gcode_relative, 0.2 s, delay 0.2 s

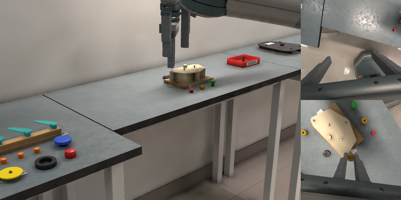R 713 -60 91, 0 0 -100, -30 95 0, 20. L 559 259 229, 0 0 -100, 0 -100 0, 128. Camera 91 1384 491, 42 -85 -33, -90 -44 -1

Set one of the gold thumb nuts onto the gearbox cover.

T1 G91 G1 X-0.1 Y-0.3 Z-0.5 A0.0 B-0.2 C0.3 S0.3
